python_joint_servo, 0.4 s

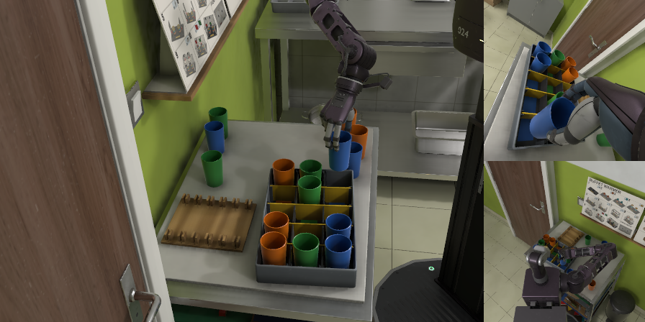R joints 79 47 -111 128 28 -58 76, 417 -74 181, 0 0 -100, 90 45 0, 47, tips 12 8 104, 20 67 106, 5 67 105, -8 35 47, -18 35 43. Torso joints 850. Base. Camera 1060 858 934, -31 -75 -58, -90 43 -7
arm.servo_j([1.384, 0.824, -1.937, 2.239, 0.486, -1.015, 1.327])
arm.gripper.move(0.047)
arm.move_thumb(0.012, 0.008, 0.104)
arm.move_index(0.020, 0.067, 0.106)
arm.move_middle(0.005, 0.067, 0.105)
arm.move_ring(-0.008, 0.035, 0.047)
arm.move_little(-0.018, 0.035, 0.043)
torso.move(0.850)
base.move(0.000, 0.000, 0.000)

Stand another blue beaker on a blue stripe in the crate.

arm.servo_j([1.211, 0.762, -1.976, 2.059, 0.291, -0.911, 1.383])
arm.gripper.move(0.032)
arm.move_thumb(0.013, 0.024, 0.103)
arm.move_index(0.019, 0.057, 0.104)
arm.move_middle(0.005, 0.060, 0.104)
arm.move_ring(-0.009, 0.035, 0.047)
